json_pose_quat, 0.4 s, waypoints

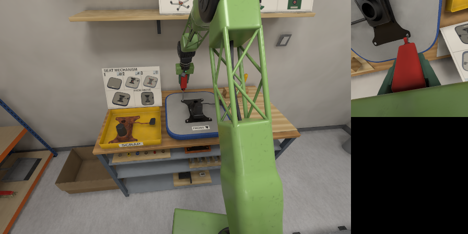R 909 245 1018, 19 4 -98, -22 97 0, 42. Base. Camera 22 204 1534, 72 8 -69, 11 -99 0
{"arm": {"position": [0.909, 0.245, 1.018], "rotation": [0.097, -0.112, 0.989, 0.011], "gripper": 0.042}, "base": [0.000, 0.000, 0.000]}

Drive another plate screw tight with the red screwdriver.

{"arm": {"position": [0.908, 0.245, 1.007], "gripper": 0.032}}
